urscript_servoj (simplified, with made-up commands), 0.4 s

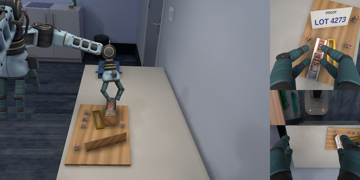R joints 116 26 -78 120 123 -98 8, 283 -32 402, 0 0 -100, 0 100 0, 112, tips 19 -66 131, 19 66 131, -19 66 131, -19 -66 131. L joints 70 67 -83 72 114 -70 10, 523 379 138, 11 -46 -88, -97 -23 0, 26, tips 19 21 131, 19 -21 131, -19 -21 131, -19 21 131. Torso joints 758. Camera 508 -535 746, 11 85 -52, 99 -8 8
right: servoj([2.0315, 0.4611, -1.3584, 2.0868, 2.1409, -1.7078, 0.1401])
right: rq_move(0)
right: set_thumb([0.019, -0.066, 0.131])
right: set_index([0.019, 0.066, 0.131])
right: set_middle([-0.019, 0.066, 0.131])
right: set_ring([-0.019, -0.066, 0.131])
left: servoj([1.2239, 1.1609, -1.4430, 1.2500, 1.9914, -1.2166, 0.1758])
left: rq_move(195)
left: set_thumb([0.019, 0.021, 0.131])
left: set_index([0.019, -0.021, 0.131])
left: set_middle([-0.019, -0.021, 0.131])
left: set_ring([-0.019, 0.021, 0.131])
set_torso([0.758])

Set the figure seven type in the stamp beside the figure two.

right: servoj([2.0323, 0.4597, -1.3580, 2.0839, 2.1415, -1.7090, 0.1392])
left: servoj([1.3341, 1.0548, -1.5936, 1.4306, 1.6770, -0.9464, 1.0791])
left: set_ring([-0.019, 0.020, 0.131])
